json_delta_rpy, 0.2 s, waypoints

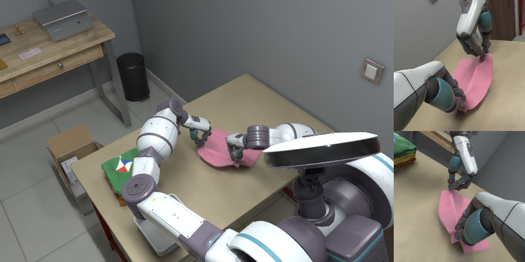R 601 -208 100, 1 0 -100, 98 -21 1, 0, tips 20 46 153, 25 65 155, 5 62 154. L 773 -160 98, 0 -2 -100, 38 93 -2, 0, tips 20 -50 154, 31 -58 153, 6 -64 155. Base. Camera -140 536 1307, 57 -42 -70, -63 -77 -5

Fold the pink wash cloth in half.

{"right": {"position": {"x": 0.3, "y": -4.3, "z": 14.0}, "rotation": {"roll": -0.5, "pitch": 0.1, "yaw": 1.0}, "thumb": {"thumb_x": 4.6, "thumb_y": 29.1, "thumb_z": -11.6}, "index": {"index_x": 3.7, "index_y": -21.8, "index_z": -8.9}, "middle": {"middle_x": 1.2, "middle_y": -7.9, "middle_z": -4.4}}, "left": {"position": {"x": -0.8, "y": 1.1, "z": 15.0}, "rotation": {"roll": 0.0, "pitch": 0.0, "yaw": 2.0}, "thumb": {"thumb_x": 5.2, "thumb_y": -29.8, "thumb_z": -12.6}, "index": {"index_x": -2.9, "index_y": 16.0, "index_z": -7.1}, "middle": {"middle_x": 0.9, "middle_y": 8.9, "middle_z": -4.7}}, "base": {"forward": 0.0, "left": 0.1, "turn_left": 0.0}}
